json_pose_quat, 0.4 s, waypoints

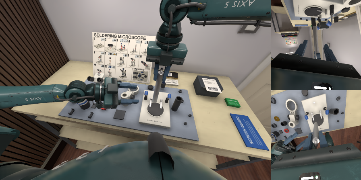R 424 -24 1096, 1 1 -100, -1 -100 -1, 22. L 387 65 1025, 37 -88 -29, 91 28 30, 56. Base. Head 10 46. Camera 109 14 1341, 68 12 -72, 17 -99 0
{"right": {"position": [0.424, -0.024, 1.096], "rotation": [0.004, -1.000, 0.006, -0.003], "gripper": 0.022}, "left": {"position": [0.387, 0.065, 1.025], "rotation": [0.541, 0.545, 0.590, -0.250], "gripper": 0.056}, "base": [0.000, 0.000, 0.000], "head": [0.173, 0.802]}

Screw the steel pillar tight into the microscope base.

{"right": {"position": [0.439, -0.025, 1.098], "rotation": [0.004, -1.000, 0.006, -0.004], "gripper": 0.000}, "left": {"position": [0.395, 0.085, 1.025], "rotation": [0.493, 0.633, 0.570, -0.179]}, "head": [0.171, 0.801]}
